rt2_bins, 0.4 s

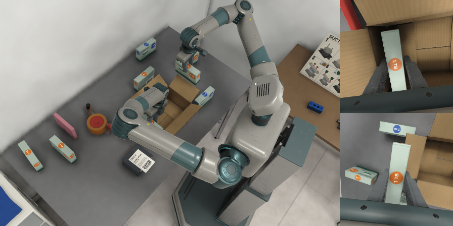R 495 -253 289, -3 -16 -99, 16 97 -17, 35. L 520 51 103, 3 17 -98, -16 -97 -17, 41. Base. Camera 125 760 1574, 20 -48 -86, -85 -51 8

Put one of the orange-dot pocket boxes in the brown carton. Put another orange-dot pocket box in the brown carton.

0 128 128 128 128 128 128 205 128 122 183 123 129 128 174 128 128 128
